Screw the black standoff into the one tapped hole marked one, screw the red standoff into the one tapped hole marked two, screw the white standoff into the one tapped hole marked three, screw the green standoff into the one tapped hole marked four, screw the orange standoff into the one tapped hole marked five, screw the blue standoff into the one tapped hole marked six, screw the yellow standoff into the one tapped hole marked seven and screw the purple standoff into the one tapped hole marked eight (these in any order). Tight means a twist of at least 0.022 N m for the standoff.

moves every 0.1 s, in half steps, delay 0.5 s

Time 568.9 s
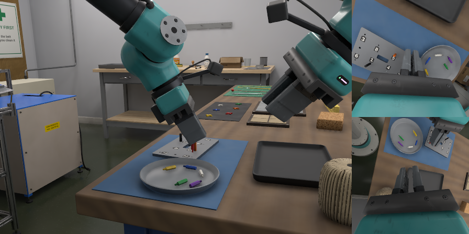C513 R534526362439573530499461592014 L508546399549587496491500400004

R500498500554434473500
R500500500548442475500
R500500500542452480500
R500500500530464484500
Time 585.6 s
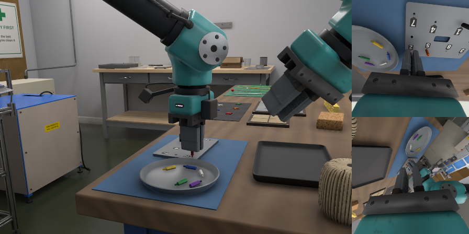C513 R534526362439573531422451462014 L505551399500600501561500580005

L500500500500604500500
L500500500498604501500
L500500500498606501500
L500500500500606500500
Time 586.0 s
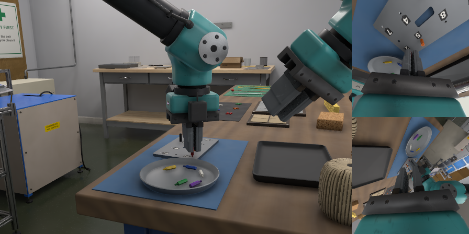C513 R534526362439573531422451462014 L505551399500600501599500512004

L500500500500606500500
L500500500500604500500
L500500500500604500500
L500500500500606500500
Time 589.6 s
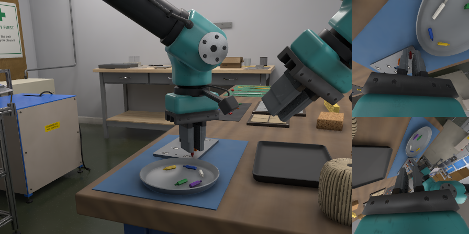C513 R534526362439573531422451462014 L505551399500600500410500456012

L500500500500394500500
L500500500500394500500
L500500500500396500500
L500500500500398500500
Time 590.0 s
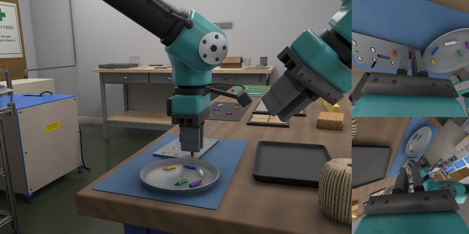C513 R534526362439573531422451462014 L505551399500600500477500403012

L500500500500396500500
L500500500500394500500
L500500500500396500500
L500500500500396500500
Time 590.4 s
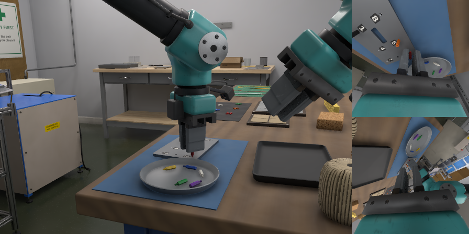C513 R534526362439573531422451462014 L505551399500600500546500411012

L500500500500396500500
L500500500501394502500
L500500500501396502500
L500500500502396499500
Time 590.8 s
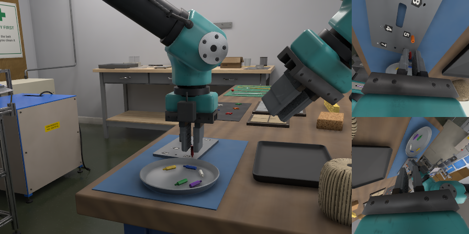C513 R534526362439573531422451462014 L505551399500600500598500481012

L500500500502394499500
L500500500500394500500
L500500500500414500500
L500500500500440500496
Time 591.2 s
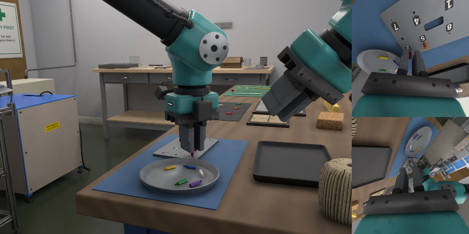C513 R534526362439573531422451462014 L505551399500600500583500556012

L500500500500480500500
L500500500500520500497
L500500500500558500500
L500500500500588500500
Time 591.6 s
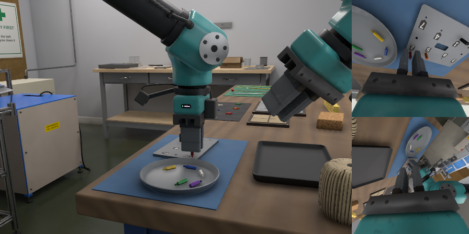C513 R534526362439573531422451462014 L505551399500600500527500596012

L500500500500602500500
L500500500500602500500
L500500500500606500500
L500500500500606500500
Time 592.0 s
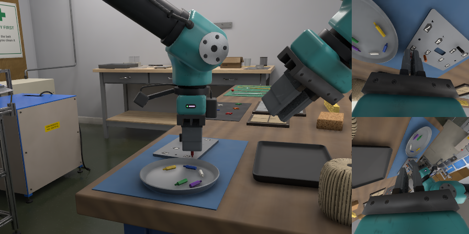C513 R534526362439573531422451462014 L505551399500600500515500599005

L500500500498604501500
L500500500498604501500
L500500500500606500500
L500500500500606500500
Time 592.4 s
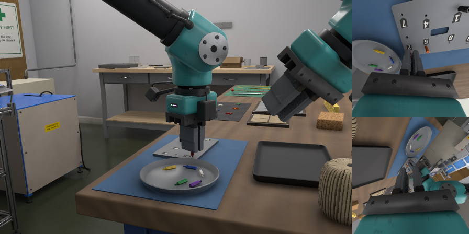C513 R534526362439573531422451462014 L505551399500600501572500569005

L500500500500606500500
L500500500500606500500
L500500500500604500500
L500500500500604500500
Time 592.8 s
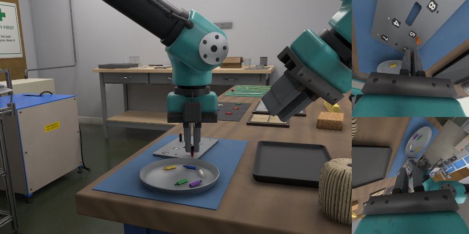C513 R534526362439573531422451462014 L505551399500600500599500487005

L500500500500604500500
L500500500500606500500
L500500500500604500500
L502500499500604500500
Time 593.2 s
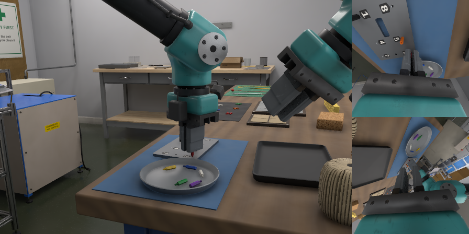C513 R534526362439573531422451462014 L505551399500600500559500419005

L502500499501606502500
L500500500501604502500
L500500500498606501500
L500500500498604501500
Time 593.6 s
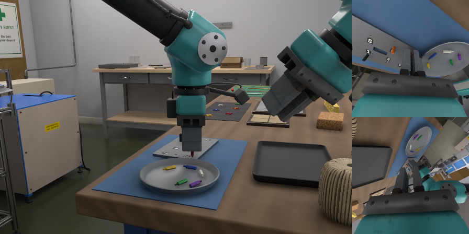C513 R534526362439573531422451462014 L505551399501600500484500401005

L500500500500604500500
L500500500499606498500
L500500500500606500500
L500500500500606500500
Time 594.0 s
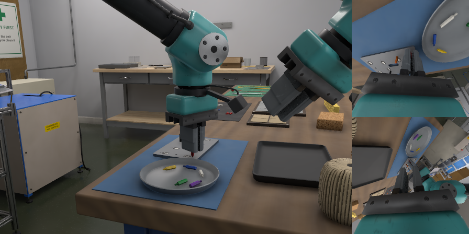C513 R534526362439573531422451462014 L505551399500600501418500443005

L500500500500606500500
L500500500500592500500
L500500500500570500500
L500500500498544501500
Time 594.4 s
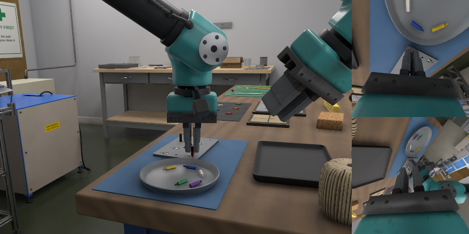C513 R534526362439573531422451462014 L505551399500600500402500518005

hold
L500500500500504500500
hold
hold
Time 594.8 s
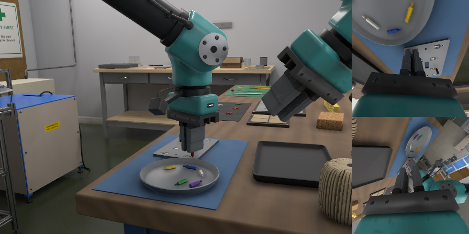C513 R534526362439573531422451462014 L505551399500600501439499579005

L500500500500480500510
L500500500500456500508
L500500500500430500500
L500500500500408500500
L500500500502398499500
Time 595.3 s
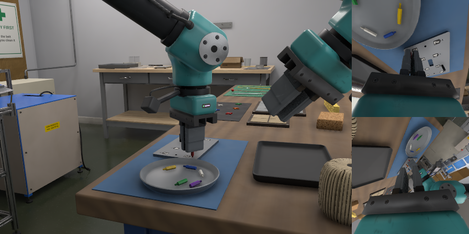C513 R534526362439573531422451462014 L505551399500600500450500587005

L500500500502394499500
L500500500500396500500
L500500500500396500500
L500500500500396500500
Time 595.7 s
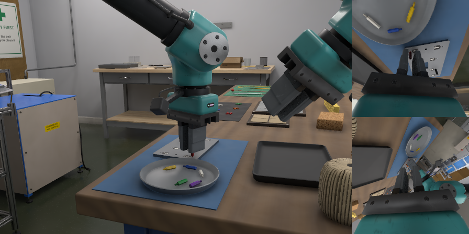C513 R534526362439573531422451462014 L505551399500600500432500573013

L500500500500394500500
L500500500500396500500
L500500500500394500500
L500500500500396500500
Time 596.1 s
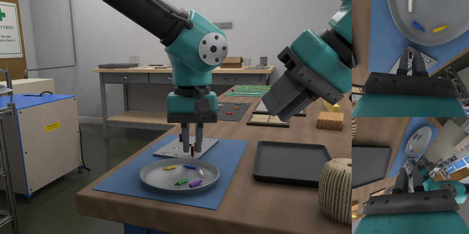C513 R534526362439573531422451462014 L505551399500600500400500495013

L500500500500394500500
L500500500500394500500
L500500500500394500500
L500500500500394500500
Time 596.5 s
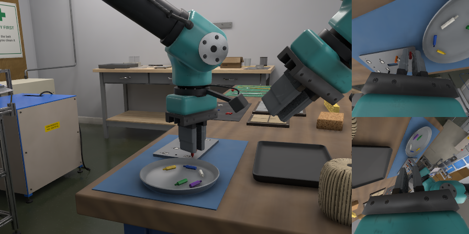C513 R534526362439573531422451462014 L505551399500600500434500425013

L500500500500396500500
L500500500500396500500
L500500500500398500500
L500500500500396500500
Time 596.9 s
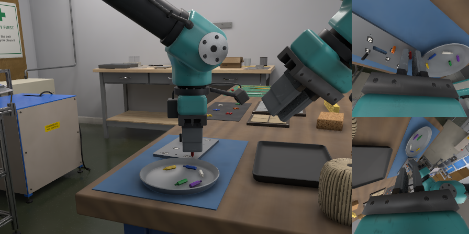C513 R534526362439573531422451462014 L505551399500600500507500400013

L500500500500396500500
L500500500500396500500
L500500500500396500500
L500500500500394500500
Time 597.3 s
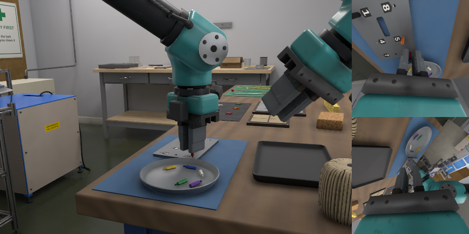C513 R534526362439573531422451462014 L505551399500600500570500429013

L500500500500394500500
L500500500501396502500
L500500500501394502500
L500500500502396499500
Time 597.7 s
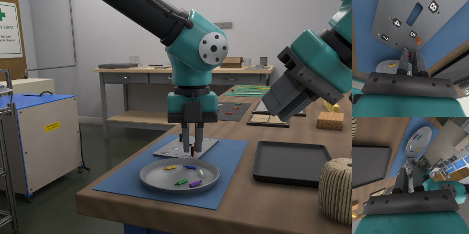C513 R534526362439573531422451462014 L505551399500600500600500509013

L500500500502414499500
L500500500500438500496
L500500500500478500500
L500500500500520500500
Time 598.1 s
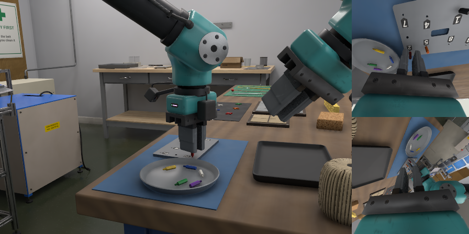C513 R534526362439573531422451462014 L505551399500600500563500578013

L500500500500560500497
L500500500500588500500
L500500500500600500500
L500500500500604500500
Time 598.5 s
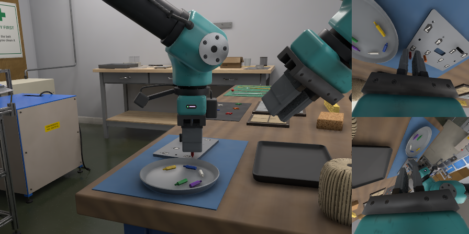C513 R534526362439573531422451462014 L505551399500600500503500600013

L500500500498606501500
L500500500498606501500
L500500500500606500500
L500500500500604500500
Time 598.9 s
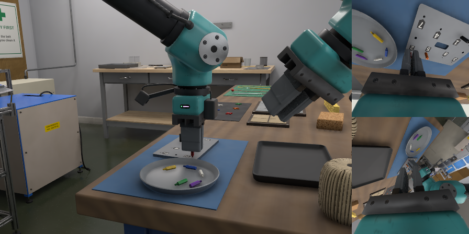C513 R534526362439573531422451462014 L505551399500600500531500595005

L500500500500606500500
L500500500500604500500
L500500500500604500500
L500500500500606500500
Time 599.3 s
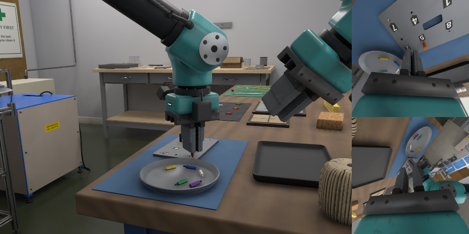C513 R534526362439573531422451462014 L505551399500600500594500535005

L500500500500606500500
L501500502500604500500
L501500502501604502500
L500500500501606502500
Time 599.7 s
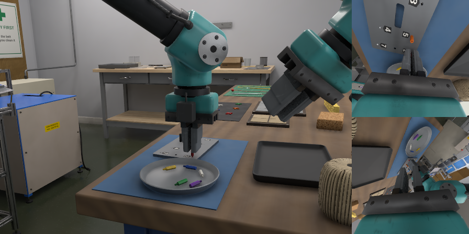C513 R534526362439573531422451462014 L505551399500600500591500458005

L500500500500604500500
L500500500498602501500
L500500500498606501500
L500500500500604500500
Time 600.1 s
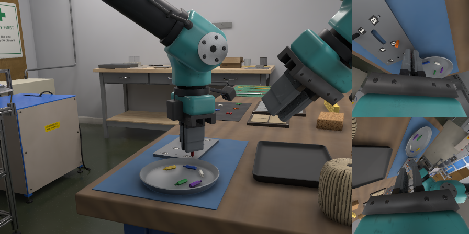C513 R534526362439573531422451462014 L505551399501600500533500406005

L500500500500604500500
L500500500500604500500
L500500500500606500500
L500500500500606500500
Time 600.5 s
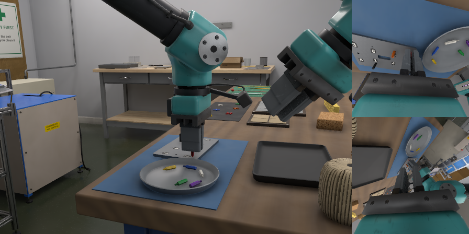C513 R534526362439573531422451462014 L505551399500600500456500410005

L500500500500606500500
L500500500500604500500
L500500500500604500500
L500500500498594501500
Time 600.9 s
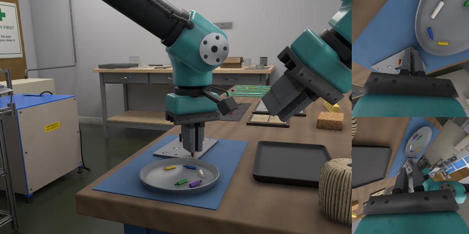C513 R534526362439573531422451462014 L505551399500600500409500459005

L500500500498572501500
L500500500500542500500
L500500500500518500500
hold
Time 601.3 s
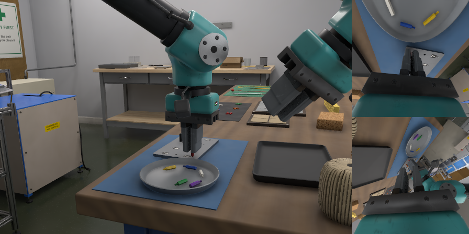C513 R534526362439573531422451462014 L505551399500600501407500538005

hold
L500500500500480500510
L500500500500458500508
L500500500502430499500
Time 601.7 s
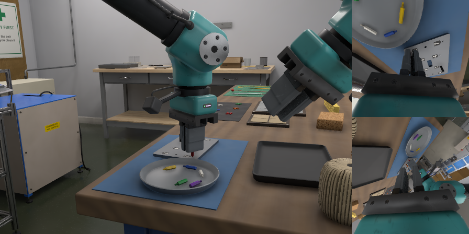C513 R534526362439573531422451462014 L505551399500600500449500586005

L500500500502406499500
L500500500500398500500
L500500500500396500500
L500500500500394500500
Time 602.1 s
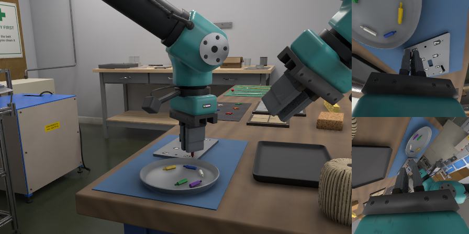C513 R534526362439573531422451462014 L505551399500600500445500584011

L500500500500394500500
L500500500500396500500
L500500500502396499500
L500500500502396499500
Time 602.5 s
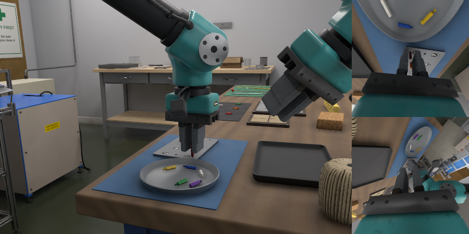C513 R534526362439573531422451462014 L505551399500600500406500535013

L500500500500394500500
L500500500500396500500
L500500500500394500500
L500500500500396500500
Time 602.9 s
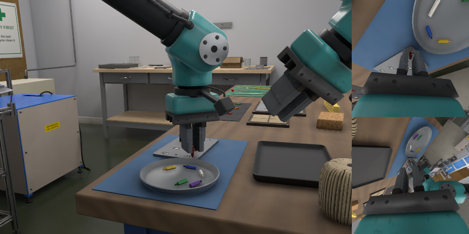C513 R534526362439573531422451462014 L505551399500600500410500456013

L500500500500394500500
L500500500500394500500
L500500500500396500500
L500500500500394500500
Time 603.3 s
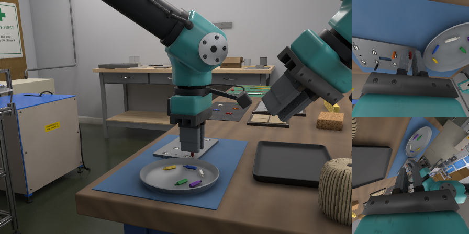C513 R534526362439573531422451462014 L505551399500600501469501405013

L500500500500396500500
L500500500500394500500
L500500500500394500500
L500500500502394499500
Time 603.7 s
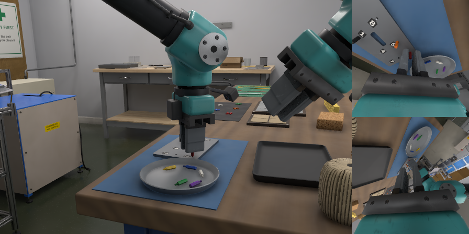C513 R534526362439573531422451462014 L505551399500600500545500411013

L500500500502396499500
L500500500500396500500
L500500500500394500500
L500500500500396500500
